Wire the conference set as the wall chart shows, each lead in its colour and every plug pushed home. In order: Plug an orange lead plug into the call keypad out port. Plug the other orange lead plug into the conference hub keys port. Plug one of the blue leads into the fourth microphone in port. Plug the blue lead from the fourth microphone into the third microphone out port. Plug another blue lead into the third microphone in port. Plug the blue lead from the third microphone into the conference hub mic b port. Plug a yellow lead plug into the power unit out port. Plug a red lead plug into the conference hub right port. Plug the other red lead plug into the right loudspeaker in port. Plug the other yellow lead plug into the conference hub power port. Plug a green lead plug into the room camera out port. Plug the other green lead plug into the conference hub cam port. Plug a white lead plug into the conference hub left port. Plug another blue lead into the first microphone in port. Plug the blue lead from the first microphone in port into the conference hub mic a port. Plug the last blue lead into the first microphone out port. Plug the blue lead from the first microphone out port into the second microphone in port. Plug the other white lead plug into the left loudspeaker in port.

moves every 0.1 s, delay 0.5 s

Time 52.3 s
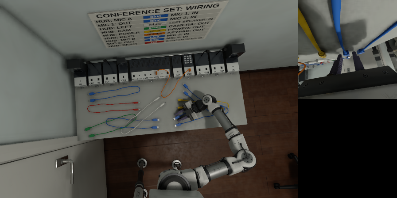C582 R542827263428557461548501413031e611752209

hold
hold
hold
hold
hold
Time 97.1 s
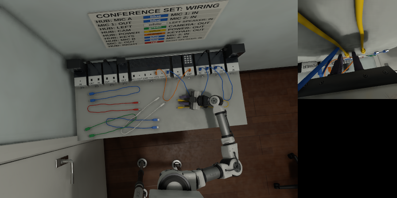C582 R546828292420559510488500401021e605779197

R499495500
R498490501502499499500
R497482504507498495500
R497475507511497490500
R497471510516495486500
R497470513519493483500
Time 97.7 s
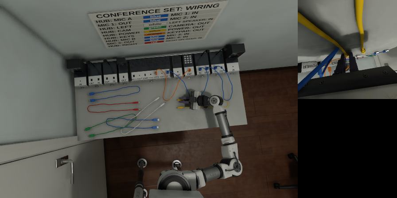C582 R546828292420559510488500401011e605779197

R497469515520492481500
R498469518519491480500e508466512
R498471520518490479500
R498472522517490478500
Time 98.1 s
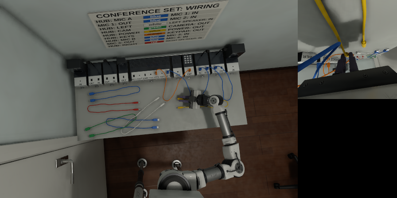C582 R545819294426566514493513401011e608772197

R498475523515490478500
R498477524514489477500
R499481525513488476500e494463529
R499485526511488476500e492464529
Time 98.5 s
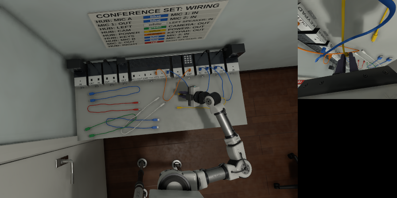C582 R544805301445579527513541410011e611758202

R499490525510489475500e488469531
R499496525509489475500e486472530
R500502524507488474500
R500508523505488474500
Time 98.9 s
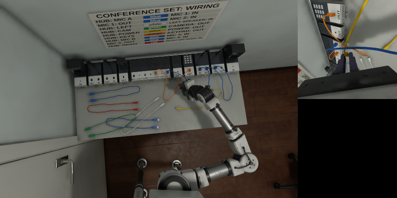C582 R544795311468586539543550425012e611743213

R500517522504489474500
R500525520503490475500
R500531517501493481500e479501530
R499535514500495487500e482509525
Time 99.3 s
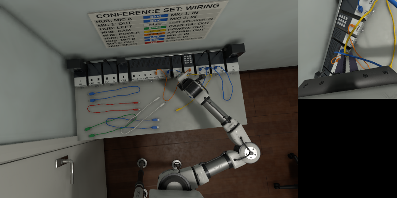C582 R543792322493588547572537442012e605731227

R499533510500498493500e488514517
R500528506
R500518504
R499509502
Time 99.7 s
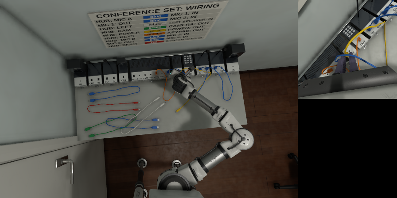C582 R543800332517583552590509456012e596729241

R500503500
hold
hold
hold
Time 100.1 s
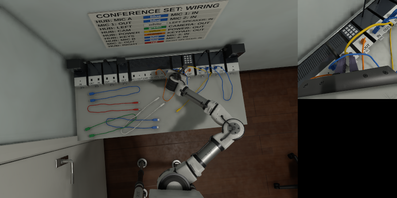C582 R543813336524582553591500459012e592735246

hold
R500502500500499500500
R501504500
R502505500
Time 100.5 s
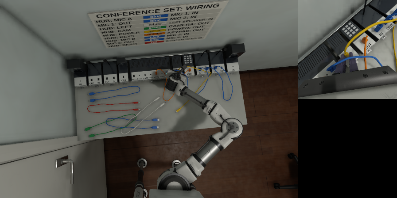C582 R543814336523582553591501459012e592735246

R502505500501500500500
R501505500
R500505500
R500506499
R500507499
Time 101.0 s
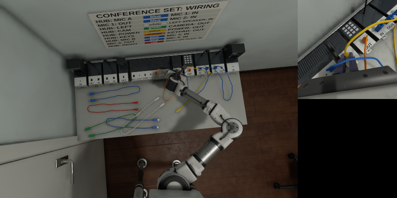C582 R543815336523582553592501460012e592736246

R500509499
R500510499
R500512500498500500500e498503503
R500513500e498502502
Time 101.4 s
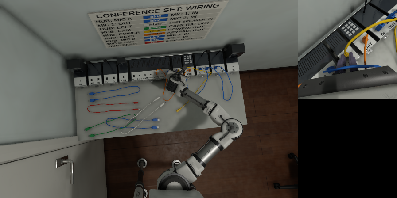C582 R544817336523581554592501460012e593737246

R500512499e498503502
R500514499
R501516499
R500502501499500500500
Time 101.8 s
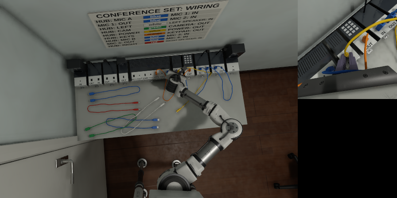C582 R544818336523580555592501460012e593738246

R500502500498500501500
hold
hold
hold
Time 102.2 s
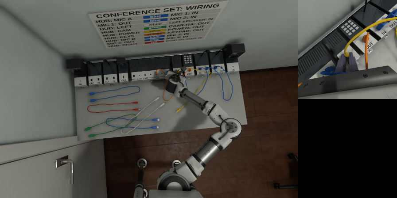C582 R543819336524580556592501460012e592739246

hold
R500500500500500500500
hold
hold
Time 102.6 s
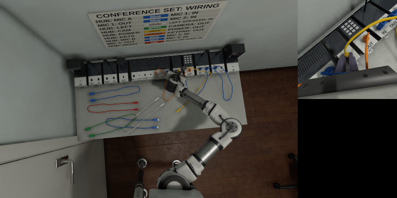C582 R544819336523580555592501460012e592739246

hold
R500501500500500500513
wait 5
R500499500
R499497498499500500500
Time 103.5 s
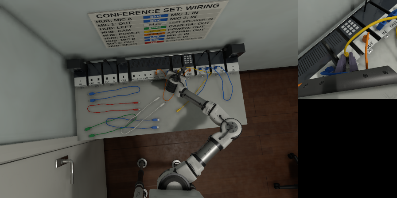C582 R544819336523580555592501460014e592739246

R498494495498500500500
R497487490
R495479485
R493470481e504478492
R493465479499499498500e504472491
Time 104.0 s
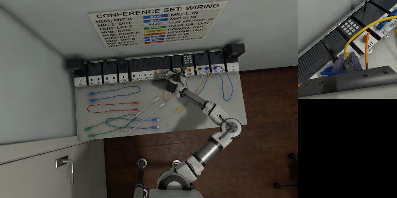C582 R543819336523580555592501460025e592738246

R492469480496495494500e498472496
R490478482493490489500e491473503
R486488484490486484500e483475512
R482495486488484480503e474478521
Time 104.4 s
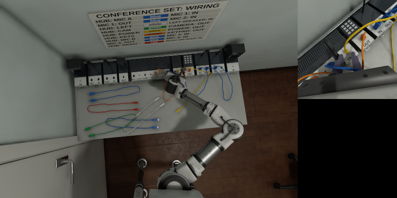C582 R542812331523581554592500460025e594732243

R476500485487483479500e468482526
R471502484486483480500e463486528
R467503482484483481500
R463504481484483482500e463508529
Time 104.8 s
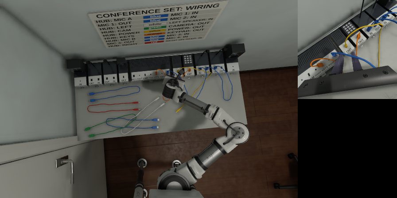C582 R538800323527582551595487470025e591720244

R460505480483483482500e461514529
R458507479482484483500e454510528
R456507479482484483500e446500525
R455508479481483484500e442501522
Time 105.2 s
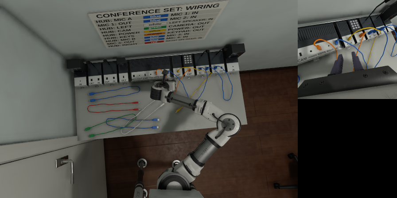C582 R529800317539581544591459496028e580715253

R455509479480484485500e445507518
R456510479480484486500e445515515
R457511480479484487500e445512510
R459511481478485487500e442506505
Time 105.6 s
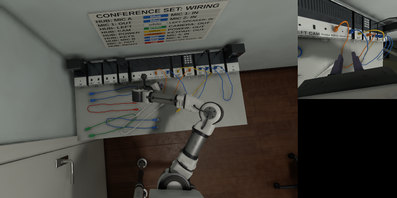C582 R512802308550579535573440531028e562718265

R462511483478485488500e442503500
R465512484477485489500e452512499
R470512486476485490500e457514497
R475512488476486490500e460510494
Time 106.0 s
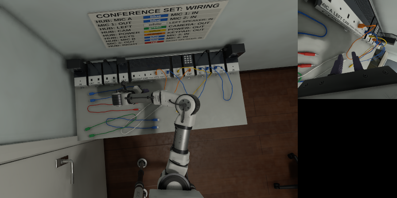C582 R490806298562575525543441569028e532722275

R481512490478487491500e468515495
R486512492480489493500e479519497
R492510496485492496500e486514498
R497507498492495498500
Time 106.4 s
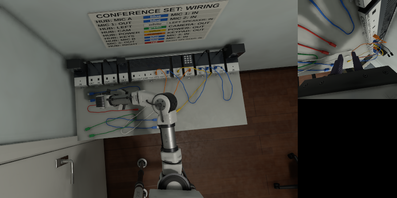C582 R474811290571569515516464592028e510726275

R499504499497498499500
hold
hold
hold
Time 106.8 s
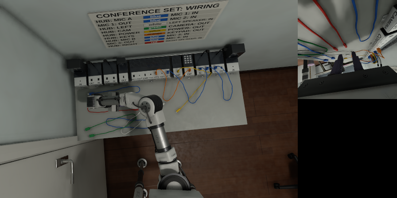C582 R467816287576564508497492600028e500731273

hold
R507502501
R515504502500500501500
R523507502500501502500
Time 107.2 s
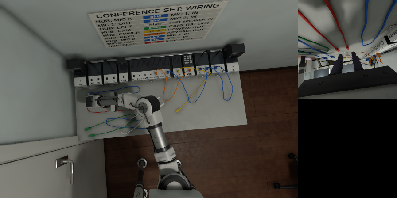C582 R466818286578563506493500600028e498734273

R526510503
R521515503e514502503
R512519501
R505515500
R502510500
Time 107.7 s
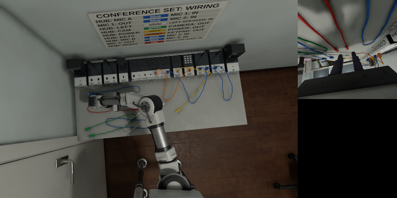C582 R470819287577564506493500600028e501733274

R501505500500500501500
hold
hold
R500500500500500500473
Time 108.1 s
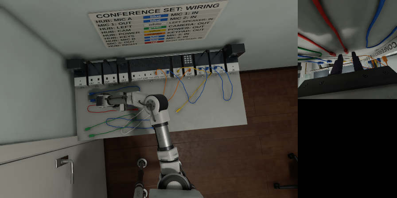C582 R478826288576564505493500600028e507736275

hold
hold
hold
hold
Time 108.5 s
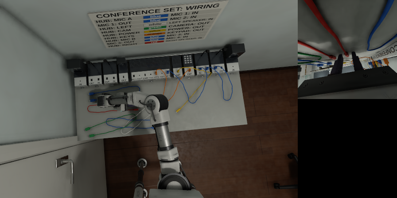C582 R478828288576565505493500600028e508736275

hold
hold
hold
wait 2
R501496501
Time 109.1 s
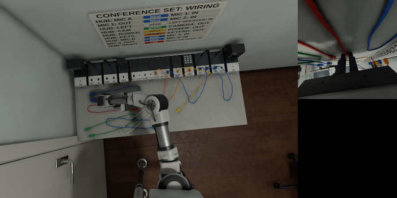C582 R478828288576565505493500600011e508736275

R503490501502501501500
R506482503507502503500
R509476506513505506500
R511473508518507510500e526467499
R514472510521509512500e531461496
R516472513521510514500e535462493
R517472515521511515500e543474493
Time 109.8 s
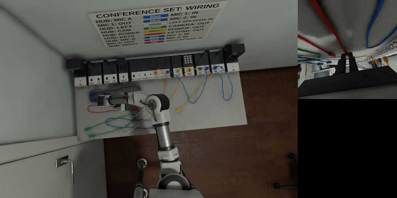C582 R480824288575566507495495600011e511733276

R519472517520512516500e550483492
R520473518519512516500e553490491
R521474519519512517500e554495488
R521477520518512518500e556502486
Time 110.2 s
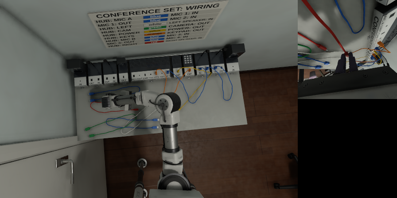C582 R484813292566573518508470595011e520721275

R522480521517512519500e555507483
R522482522516512520500e551505480
R521486522515512521500
R520489522514512521500
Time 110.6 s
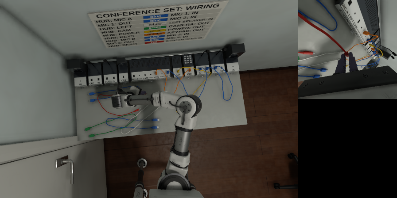C582 R492801299551580531534448579011e540712271

R520494522513512522500
R519499522511513523500
R517506521510512523500e537526477
R515511520509512524500e532531478
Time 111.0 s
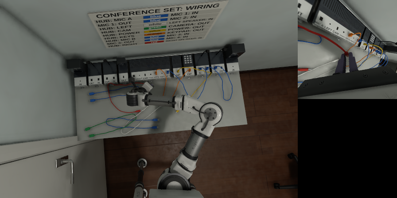C582 R503791310531584545567447553011e569714261

R513518518508512524500e530539478
R512524517507511522500e523543481
R509531516505508517500
R506535513503505512500
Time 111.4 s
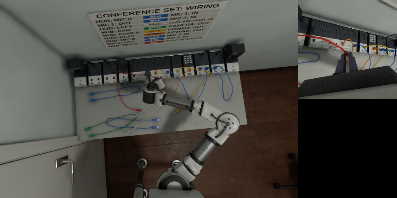C582 R511791319512582555589467530011e585723251

R503532509e504527495
R502525506501500502500e500515499
R500516503
R500509502
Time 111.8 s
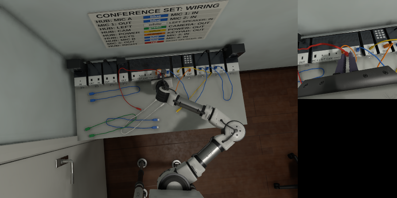C582 R516801327496578563599495512011e595740243

R500504502
R501501503
R503500505
R503501507
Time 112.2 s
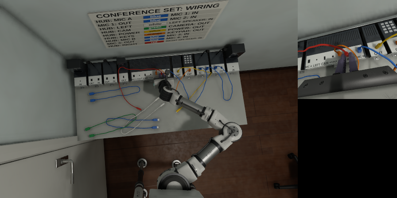C582 R517811330492576564599501511011e596748242

R503501507
R502501505
hold
hold
